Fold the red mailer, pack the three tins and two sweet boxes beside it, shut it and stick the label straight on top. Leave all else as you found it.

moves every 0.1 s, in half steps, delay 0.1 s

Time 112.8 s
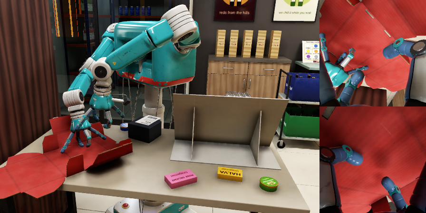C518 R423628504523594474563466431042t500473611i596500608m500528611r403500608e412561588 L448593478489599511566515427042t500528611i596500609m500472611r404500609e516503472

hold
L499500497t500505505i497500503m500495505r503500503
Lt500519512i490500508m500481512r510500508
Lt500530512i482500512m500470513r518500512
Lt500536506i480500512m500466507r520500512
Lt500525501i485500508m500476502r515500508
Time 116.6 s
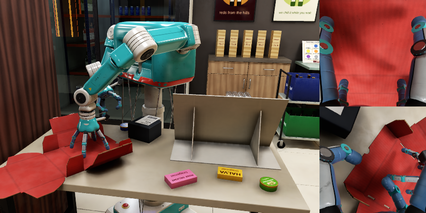C518 R448597534543577453426500433044t500471611i596500608m500528611r403500608e416591623 L431623494500600500600500495126t500573624i573500623m500427623r427500623e484520485

hold
Rt500503502i497500503m500499502r504500503
Rt500516507i479500515m500498509r516500512
Rt500531507i451500523m500493516r548500523
Rt500542500i433500520m500492516r567500520
Rt500538492i440500510m500491510r563500511
Ri461500501
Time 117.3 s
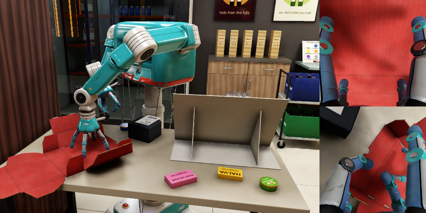C518 R448597534543577453426500433013t500500620i558500630m500526627r440500629e416591623 L431623494500600500600500495126t500573624i573500623m500427623r427500623e484520485

Rr520500498
Rt500504497i491500498r508500498
Rt500498501i491500493m500491492r509500493
Rt500489506i495500480m500491479r504500480
Rt500483509i502500466m500493465r498500466
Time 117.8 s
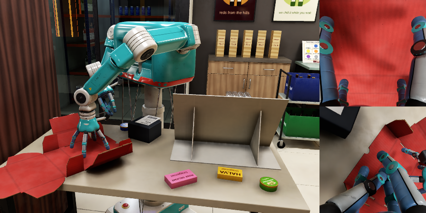C518 R448597534543577453426500433000t500519614i513500627m500521628r487500627e416591623 L431623494500600500600500495126t500573624i573500623m500427623r427500623e484520485

Rt500480510i507500470m500498465r493500470
Rt500485507m500497473
Rm500503491
Rt500498500i504500498m500503497r496500498
Rt500499501i502500497m500501498r498500497
